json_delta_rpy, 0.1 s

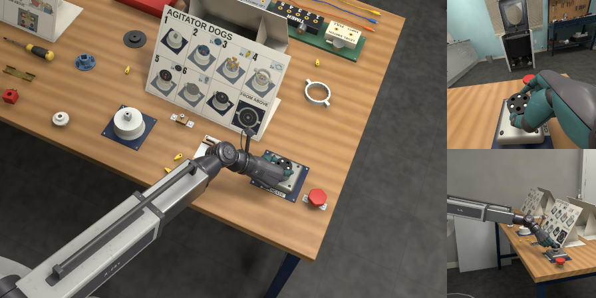R 806 -191 79, 74 -10 -67, -12 -99 2, 23, tips 15 18 122, 16 80 123, 7 33 70, -8 29 64, -17 31 56. Camera 64 -391 1377, 45 25 -86, 58 -81 7

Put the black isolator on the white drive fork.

{"arm": {"position": {"x": 0.3, "y": 0.4, "z": -0.1}, "grip": 0.08, "thumb": {"thumb_x": 0.2, "thumb_y": -4.9, "thumb_z": 1.0}, "index": {"index_x": -0.8, "index_y": 5.3, "index_z": 0.9}}}
